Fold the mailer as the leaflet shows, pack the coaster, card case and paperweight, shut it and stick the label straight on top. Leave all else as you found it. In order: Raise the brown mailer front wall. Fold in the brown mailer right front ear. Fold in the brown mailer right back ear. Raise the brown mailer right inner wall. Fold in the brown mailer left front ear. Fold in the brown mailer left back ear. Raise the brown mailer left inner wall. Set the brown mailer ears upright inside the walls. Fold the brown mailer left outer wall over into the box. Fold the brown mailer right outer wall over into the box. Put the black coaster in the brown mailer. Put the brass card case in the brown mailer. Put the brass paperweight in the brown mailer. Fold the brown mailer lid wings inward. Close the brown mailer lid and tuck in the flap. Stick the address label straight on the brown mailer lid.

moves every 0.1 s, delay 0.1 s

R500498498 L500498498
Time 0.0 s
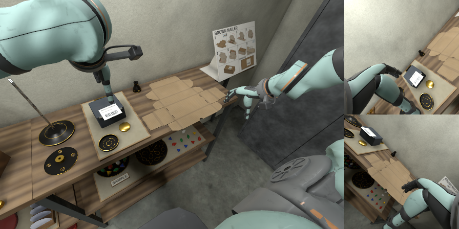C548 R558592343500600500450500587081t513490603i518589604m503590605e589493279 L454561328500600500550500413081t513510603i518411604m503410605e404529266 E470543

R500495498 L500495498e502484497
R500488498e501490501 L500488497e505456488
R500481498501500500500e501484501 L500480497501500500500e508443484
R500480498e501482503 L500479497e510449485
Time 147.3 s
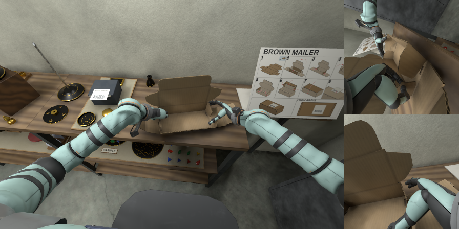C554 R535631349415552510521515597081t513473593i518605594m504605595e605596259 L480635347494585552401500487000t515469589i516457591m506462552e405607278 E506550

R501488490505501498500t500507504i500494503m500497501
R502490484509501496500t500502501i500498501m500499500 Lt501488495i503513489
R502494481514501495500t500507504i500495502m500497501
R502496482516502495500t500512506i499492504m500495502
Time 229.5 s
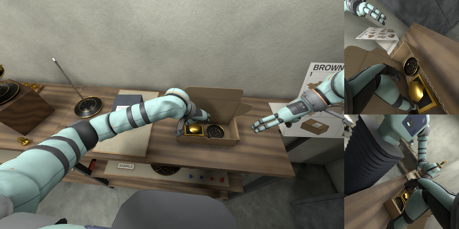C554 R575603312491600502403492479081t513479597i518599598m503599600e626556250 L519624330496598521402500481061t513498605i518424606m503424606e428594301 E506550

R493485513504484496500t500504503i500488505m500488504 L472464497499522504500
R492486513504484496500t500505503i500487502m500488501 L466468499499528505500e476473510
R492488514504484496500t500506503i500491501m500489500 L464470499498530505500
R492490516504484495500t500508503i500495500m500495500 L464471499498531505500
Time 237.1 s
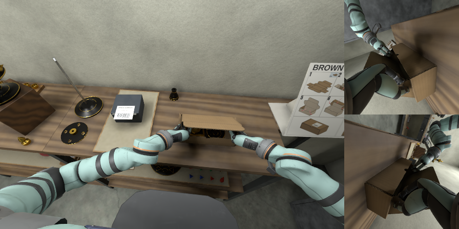C554 R556623321509547588401496512000t514531603i517541604m504542604e614595220 L504623326509547588400504508000t514466604i519457606m504454602e407612271 E506550

hold
Rm500499499
Rt500514495i498492496
L499498499500500500500
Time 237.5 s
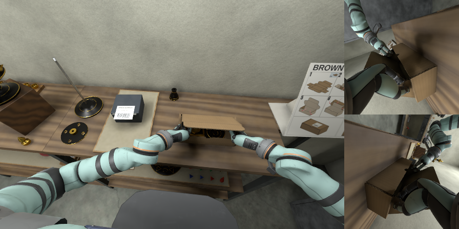C554 R556623321509547588401496512000t513530604i519541604m503542604e614596220 L504623326509547588400505508000t514466604i519457606m504454602e407612271 E506550

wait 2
L499499499
Rt501514495i499491496 Lt502481492i497517492
Rt502516493i499489494 Lt501491497i498508497
Rt502518492i500487493m501498499 Lt501500500i500499500m500499500
Rt502519492i499486493m501497499 Lt500501500
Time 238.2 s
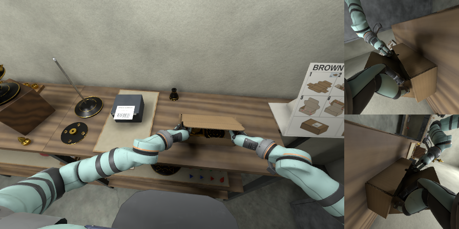C554 R556623321509547588401496512000t513531604i518541604m503543604e614596220 L504623326509547588400505508000t514467604i518457606m504454602e407612271 E506550

Ri498487493 Lt501501499i501499500m500498500
Lt500502499i500498500m500497500
Rt502520491 Lt501503499i500496500m500496500
Lt500510500i499486499m500488502
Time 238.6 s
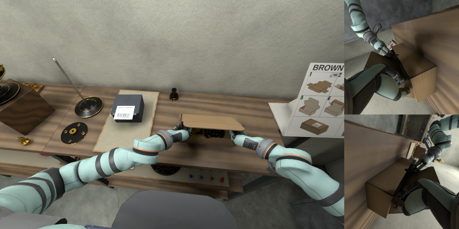C554 R556623321509547588401496512000t513531604i518541604m504542604e614595220 L504623326509547588400505508004t514469604i519454606m504451602e407612271 E506550

Lt499514501i499482500m500483503
Lt499518501i499481499m500480502
Lt499515501i500486500m499484501
Lm499491500
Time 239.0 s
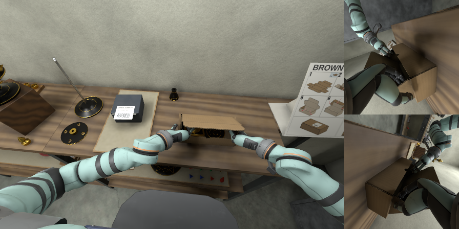C554 R556623321509547588401496512000t513531604i519541604m504543604e614595220 L504623326509547588400505508039t513485605i518435606m504432605e407612271 E506550

Li500496500m500498500
Lm500502500
Lm500503500
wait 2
L498496493500500501500
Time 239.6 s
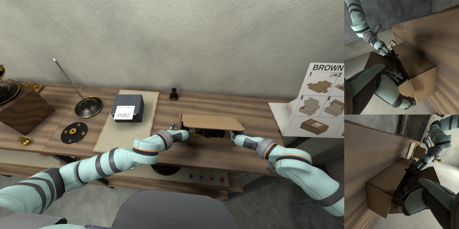C554 R556623321509547588401496512000t513531604i519541604m504543604e614595220 L504623326509547588400505508050t513492605i518429606m503429605e407612271 E506550

L496493483
L492488478498500501500
L487483478494501502500
L479480485485501503500
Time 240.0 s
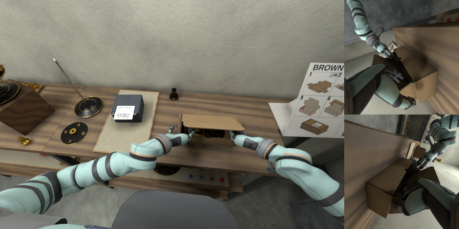C554 R556623321509547588401496512000t513531604i519541604m504543604e614595220 L502620320509548587400503508050t513492605i518429606m503429605e406613269 E506550

L471479495475501504500
L475474503470502505500
L487468507470503505500
L502463511470503506500
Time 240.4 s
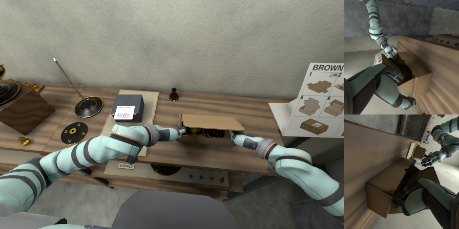C554 R556623321509547588401496512000t513531604i519541604m504543604e615595220 L492612317507574567401500510050t513492605i518429606m503429605e399603279 E506550

L514460513469504506500
L526465512472504504500
Rt503520491i498486492m500499499 L536475509476503503500
L540489504481502502500
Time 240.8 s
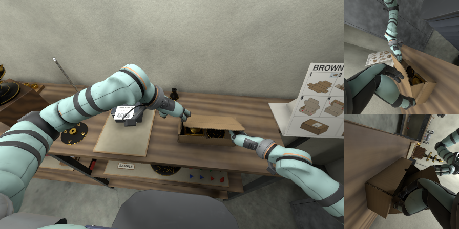C554 R556623321509547588401496512000t513531604i519541604m504542604e614596220 L498598320503596529401498516050t513492605i518429606m503429605e408582303 E506550

L541500500486502501500
L539507498490501500500
L535511496492500500500
L523515491495500500500
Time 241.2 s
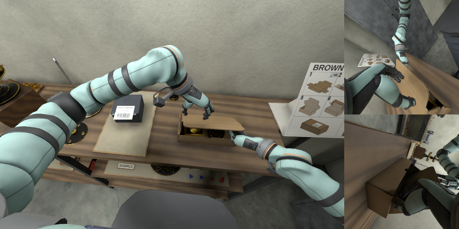C554 R556623321509547588401496512000t513531603i516541604m504543604e614596220 L516597320500600505402499520050t513492605i518429606m503429605e426576311 E506550

L509517486
L500512488500500499500e501515493
Rt503518492m500498500 L498505494
Rt502516494i500487493m499499501
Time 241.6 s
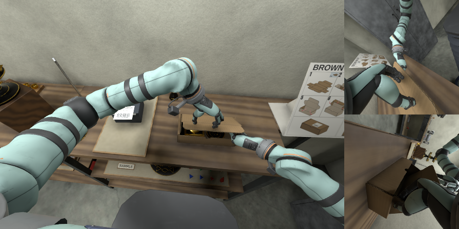C554 R556623320509548587401497512000t513531603i516541604m504543604e614596220 L522603316500600500402500520050t513492605i517429605m503429605e431581310 E506550

Rt502512496i500489495m499501501
R499498499t501511496i500490495
Rt501505498i500495498m501500500
Rt500501500i499500500
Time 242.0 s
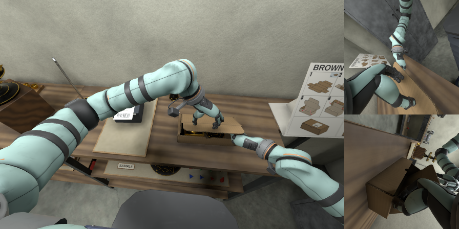C554 R556623320509547588401496512000t514531604i517541604m503544605e614596219 L522604316500600500402500520050t513492605i517430605m503429605e431581309 E506550

Rt500499500i500501500m501500500
Rt500499500i500502500m500502500 Li501499500
Rt500499500i500503500m500503500
Rt500498499i500504500m500504499
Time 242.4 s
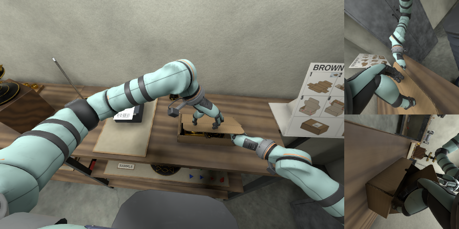C554 R556623320509547588401496512003t514528604i517542604m504544605e614596219 L522604316500600500402500520050t513492605i517430605m503429605e431582309 E506550

Rt499491500i500513501m500512500
Rt499484500i501518501m500516500 Li501500500
Rt499487501i501517501m499516501
Rt500493500
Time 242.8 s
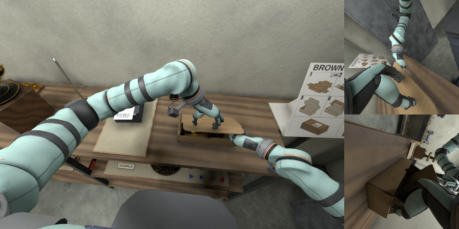C554 R556623320509547588401496512022t513520604i517554605m504555605e614596220 L522604316500600500402500520050t513492605i518429605m503429605e432582309 E506550

hold
hold
Ri500501500
hold
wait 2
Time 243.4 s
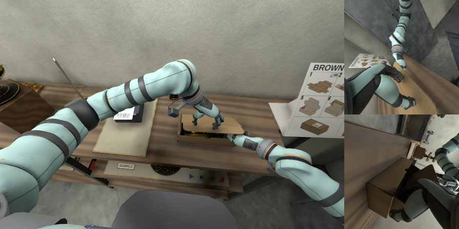C554 R556623320509547588401497512039t513513604i518565605m503565605e614596220 L522604316500600500402500520050t513492605i518429605m503429605e432582309 E506550

R498495493
R497490484
R499487479 Li501499500
R502486478499500500500
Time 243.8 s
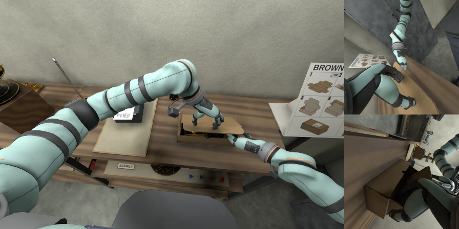C554 R555621316509548588401496512039t513513604i518565605m503565605e614595217 L522604316500600500402500520050t513492605i518429605m503429605e432582309 E506550

R512486483495503500500
R526488491491506500500
R535490496488507500500
R537490498487507500500e520458502 Li500500499
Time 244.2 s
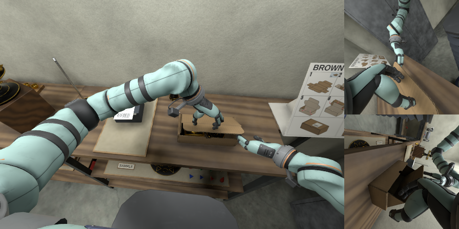C554 R564616310514556582402498518039t513513604i518565605m503565605e619586211 L522604316500600500402500520050t513492605i518429605m503429605e432582309 E506550

R525492499491505500500e512472502 Li499500500
R509496499e504490501
Re501498501
hold
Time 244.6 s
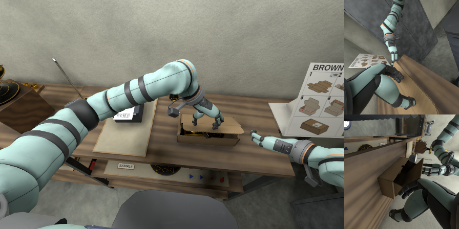C554 R573615310518565574403500524040t513513604i518565605m503565605e625574212 L522604316500600500402500520050t513492605i517429605m503429605e431582309 E506550

hold
R500493514489507500500t500496500i500505500m500505500 L499503497
R502488530477513500500t500490500i500510500m500510500 L498507494499500500500i501500500
R502486537473515500500t500485500i500515500m500515500 L498508494
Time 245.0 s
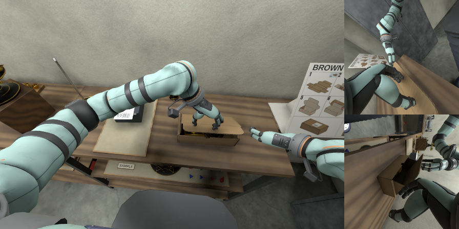C554 R573613314523573565405503530044t513512604i518567605m503568605e625575217 L522605315500600500402500520050t513492605i517429605m503429605e431582310 E506550

R500487536473516500500t500482500i500517500m500517500 L498508494499500500500
R494489534473516499500i500510500m500513500 L498508493499500500500
R486491533474515499500i500506499 L498508493499500500500
R475496531475514500500 L498508493499500500500
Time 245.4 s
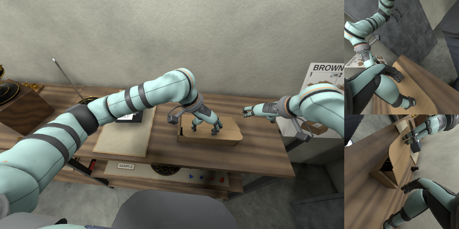C554 R573610328534591523414519548081t513493604i518585606m503586606e624570247 L521609312500600498402500520050t513492605i518429605m503429605e430585307 E506550

R465502529476514500500 L499508494
R459505527477514500500 L499508494499500500500i500501501
R458506525478513500500 L498508494
R458507524479512500500 L498509495499500500500
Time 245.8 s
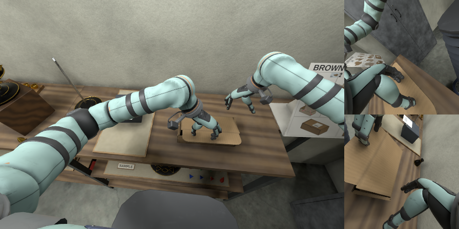C554 R558613340534592480425539554081t513492604i518584606m503587606e609568277 L521613310500600497402501520050t513492605i518429606m503429605e430588305 E506550

R459509522481512500500 L499509495
R465513511486509500500 L499509496499500500500
R471517500492505500500 L499509496i501500499
R477519492 L499509496499501501500
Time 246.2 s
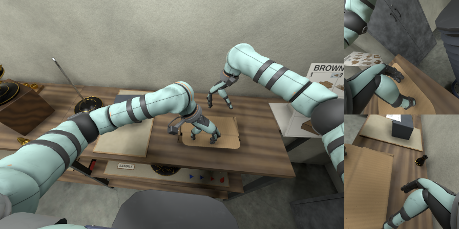C554 R542618346529583452434554552081t513492604i518584606m503587606e587567294 L522618308500600495402501519050t513492605i518429606m503429605e430590303 E506550

R482517487 L500509496
R489510485 L500509497i500501500
R495504486 L500509498499500500500
R498500491 L500505498i499500500
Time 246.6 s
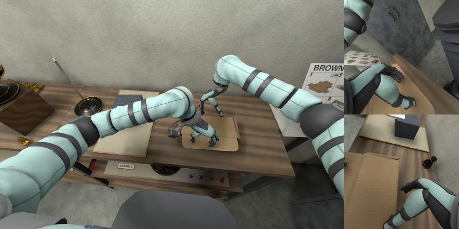C554 R535624341528582451434554552081t513492604i518584606m503587606e583571294 L521622308499600494402501520050t513492605i518430605m503430605e430593302 E506550

R499499497
hold
hold
Lm500499501
hold
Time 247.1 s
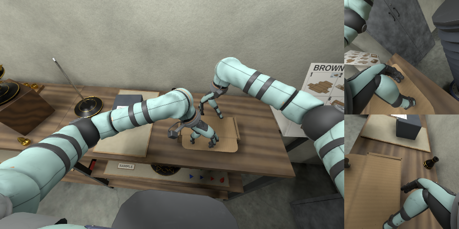C554 R535625340528582451434554552081t513492604i518584606m503587606e585572294 L521623307499600493402501520050t513492605i517430605m503430605e430593301 E506550

hold
R500498500 L499500499m501498500
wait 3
R499503495508500499500e507509493 L500502496
R498507492515500498500 L499505493500499500500
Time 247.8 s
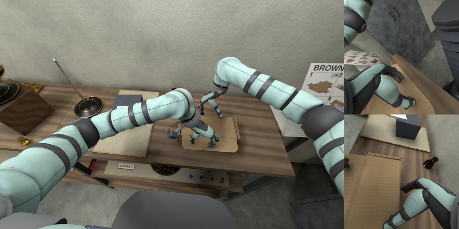C554 R535625340528582451434554552081t513492604i518584606m503587606e585572294 L521623307499600493402501520050t513492605i517430605m504429605e430593301 E506550

R499507490518500498500 L499506492m500499501
R499507491517499499500 L499508492
R499504494510499500500 L499512494
R499501498503500500500 L499515498t501500499m499500501e502511492
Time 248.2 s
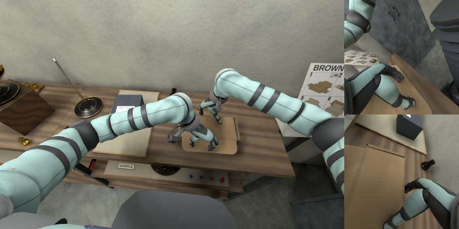C554 R534629338531591473435541564081t512491604i518584606m503587606e592577288 L521626305500600493402501519050t512492605i517430605m504429605e429596300 E506550

L499517499
L499517500
Rt502505502i500498501m500499500 L499516500
Rt501513503i500493502m500496500 L499516500499500501500
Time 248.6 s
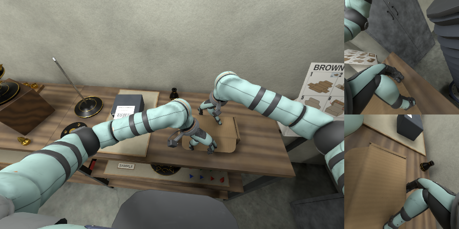C554 R534629338531592475435539565081t512491604i517585606m503587606e592577287 L521631304500600493402502519050t513492604i517430605m504429605e429599297 E506550

Rt501521503i500488502m500493500 L500512504
Rt501514503i500492502m500496501 L500508507
Rt501511502i501494501m500497500 L500504506t498500501
Rt501507501i501496500
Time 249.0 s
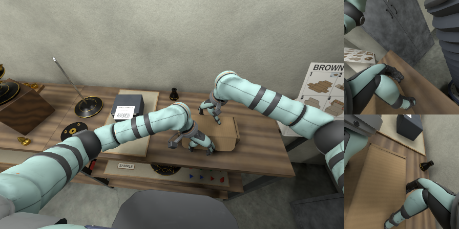C554 R534628338531592475435540565074t511496605i516581606m503582606e592577288 L521637306500600492402501520050t514492604i517430605m504429606e430601296 E506550

Rt501504501i501498500m500500499 Lm498500500
Rt501503501i501499500m500502500 Lt497500500
R501500498499499501500t501503501i501500500 L499500502t496500500
R501496500493499501500t502501500i501502499m500503500 L499497503m497501499
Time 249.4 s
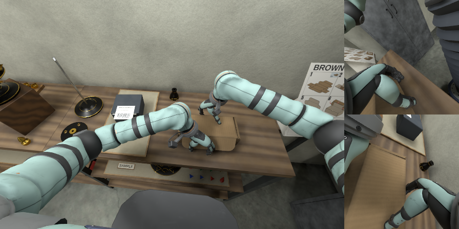C554 R534629338531592475435540565075t511494604i516581607m503582605e592577287 L521637306500600492402501520050t515492605i517430605m504428606e430601295 E506550

R501493502486500501500t501498500i502506499m500505500 L500493504
R500490503482500502500t501494498i502507498m500507499 L500491504501499500500t496500499
R499489503483499502500i502506498 L499489503502499500500
R498491500489499501500i503502499 L499486504503499500500m499502500
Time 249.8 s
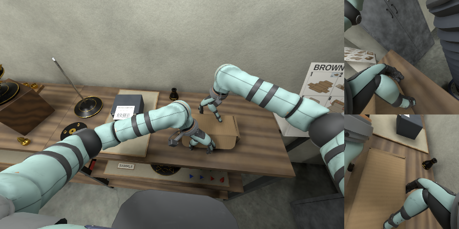C554 R535626338529586459435550557081t513492604i515588604m503587606e588574291 L521635306499600492402501520050t513492605i517430605m503429605e430600296 E506550

L500483505504500500500
Ri504498501 L500482506504500499500
R499498497500499501500 L500483507505500499500t496500500
Ri505497501 L501485510506500500500t495500500
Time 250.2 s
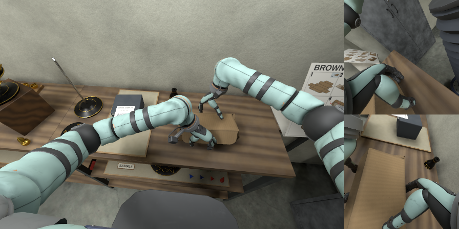C554 R535625339529582451434554552081t513490603i514592603m503590605e585572293 L521629308500600497402501519050t514492604i517430605m503430605e430597298 E506550

Ri505496502 L501487512506500500500
Ri505496502 L500491514507500499500
Ri506496501 L500495514508500499500m501500500
L500497509
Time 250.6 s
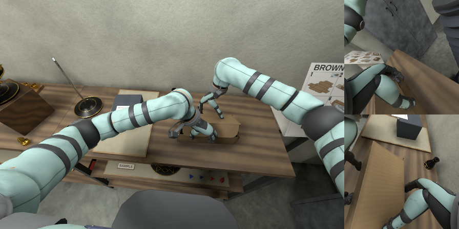C554 R534624339529582451434554552081t512488602i516590604m503590605e585572293 L522625313501600506402500519050t513493605i517430605m503430605e430594301 E506550

Rt501503501i505496501 L500497504
Rt501505502i502496502 Lm499500500
Rt501512504i501492503m500497501 L500497501501500500500t493499499
Rt501519504i501488504m500494501 L500497501
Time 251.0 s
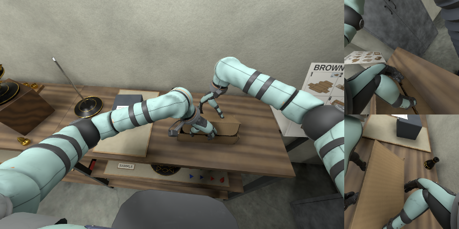C554 R535624339529582451434554552081t512487602i516591603m503590605e585572294 L522625316501600509402499519050t515493605i517430605m504430605e430594301 E506550

Rt501516504i502490503 Lt492499499m498499500
Rt501511503i502493502m500499500 L500496503502500500500
R500501496501499501500t502506502i503495502m500502500 L501495504t492498500
R500501495502499501500t502504501i503497501m500503500 L501495505m498500500
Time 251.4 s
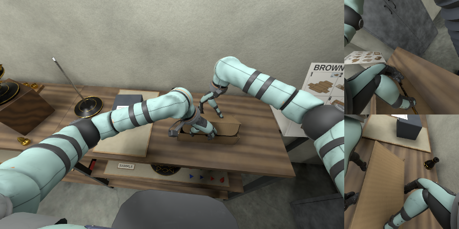C554 R535624339529582451434554552081t511491604i514588604m503585606e585571294 L522624316501599510402499519050t514492604i517430605m504429605e430594301 E506550

R499502495503500501500t502503501i504498501 L501495505502500499500
R499502495504500501500t502503501i504499501m500502500
R499503494505499501500t503503502 L500495502502500499500t491498499m497500499e502502498
R499504494506499501500t503503501 Lt490498499
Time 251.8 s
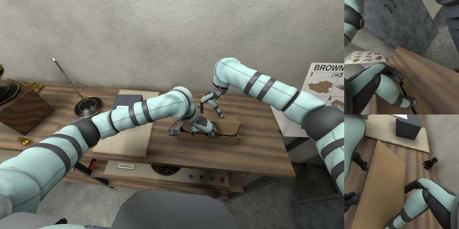C554 R535624339530584455435553555081t509488603i513588604m503587606e586572293 L522624317501599512402499519050t515492605i517430605m504430606e430593301 E506550

R500504494506499501500i504500500 L501496502502500500500t491499499m497500499
Rm500501500 L500498501502500500500t498500499
Lt500501500
R499502497501500501500t502502501 Lt501501500
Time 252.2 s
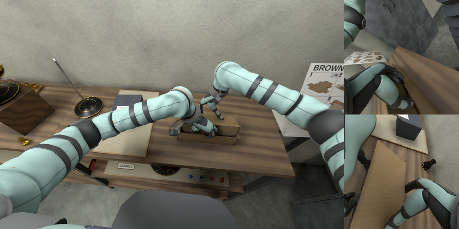C554 R534625339530587461435549558081t510488602i515589604m503588606e588573291 L522624317501599514402498519048t508491604i517430605m502429605e430594301 E506550

Lm500499500
R500501497 Lt503501500
L500497499t503501500
R500503497503499500500i503500501 L500497497m500500501
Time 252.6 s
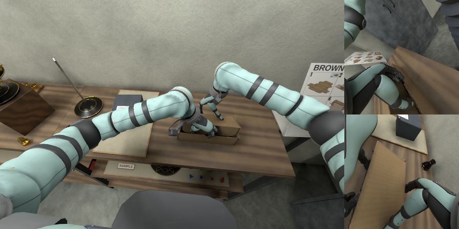C554 R534625339530587462435548559081t510487602i515589604m503589606e589573291 L522624317501599514402498520050t510491604i517430605m503429605e430594301 E506550

R500504496505499500500 L499497495501499499500
R500504495506500500500t502507503i502496502m500497500 L499498494502499499500t501500500
R500504496507500500500 L499498494
R500505497506499500500 L499496491501500500500m500501499
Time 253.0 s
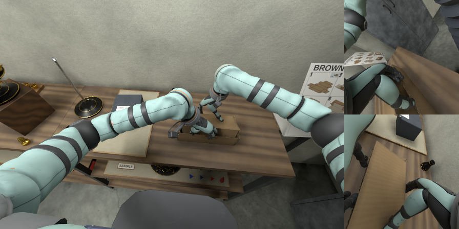C554 R534626339530589467435545561081t511487602i516590604m503588606e590574290 L522624316502599515402499519050t512492604i517430605m503429606e430595300 E506550

R500505497505500500500t501506502 L499494489
R500505497505500500500 L499494488501500500500
R500505498505499500500 L499494488501500500500
R500505498504499500500 L499493488501500500500
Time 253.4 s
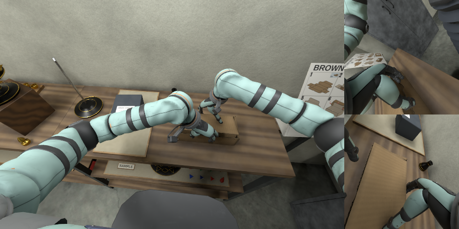C554 R534628339531592475435540565081t512487602i516588604m503586606e592576288 L522622312502599517402498519050t512492604i517430605m503430605e429595300 E506550

R500506497 L499491488
R500506497502499500500 L499490488
R500506498502499500500 L498491489
R500505498 L499494493
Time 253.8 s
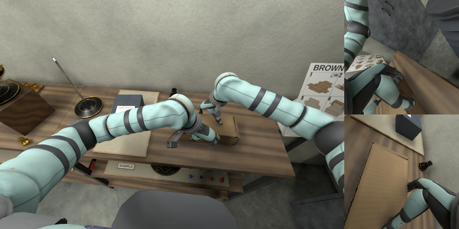C554 R534630339531593479435537567081t513486602i516588605m503586606e593578286 L521619307502598518402498519050t512492604i517430605m503430605e429594301 E506550

hold
hold
hold
R500495500t500514504i501494502m500497500 L488485498500502501500t500494500i500506500m500505500
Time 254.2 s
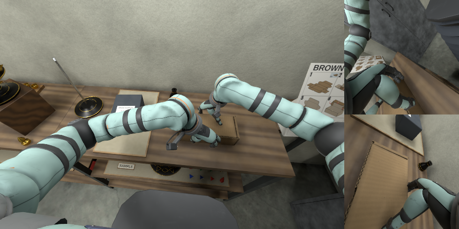C554 R534630339531593480435536567081t513485602i516587605m503586606e593578286 L521618305502598518402498519050t512492604i517430605m503430605e428594301 E506550

R501487503t500522505i501489502m500494500 L475472497500504502500t500488500i500512500m500511500
R501482505501499500500t500530504i501483503m500492500 L465473505500512505500t500496500i500502500m500501500e476474512
R501479504t500526502i500485501m500492500 L459480515499519509500t501489498i500506499m501503499e475471511
R505478499501496502500t500519499i500489500m500493500 L457483520499523510500t500498500i500504500m500503500e477468511
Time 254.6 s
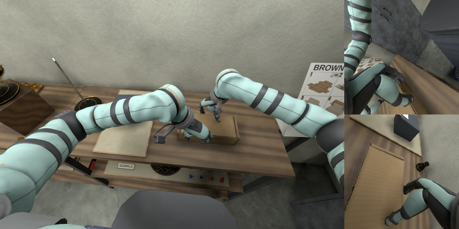C554 R535626340531593480435536567061t513505606i517576607m503581606e593575287 L512610306499598518404494528035t513484604i517437605m503437605e421587304 E506550

R510479494501493504500i500492499 L458485521499524510500t500497500e480469509
R508487494501495503500t501519492i500479493m501480497 L474490513499515507500m500504501e490481506
R504495497500498501500t502524489i500475492m501474496 L492495504t500495500i500503500m500501500
Rt499500500i501493500m500500499 Lt500501500i501500500
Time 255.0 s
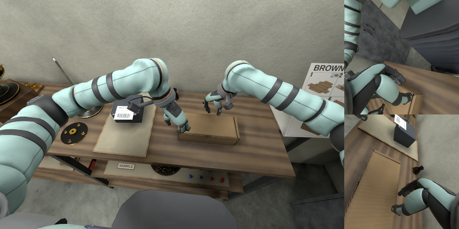C554 R538618339529594484429532563026t513527605i517560606m503570605e598572285 L496604314492598518418484554028t513481604i517441605m503439605e413576308 E506550

Ri501503503m500505502 Lt500497500i500502500m500502500
Rm499502502 Lt500501500i500499500m500501500
R502496497500498501500m500490500 L493497502500504501500
R509489491501494503500t501503499i500497499m500498499 L476493510501513505500
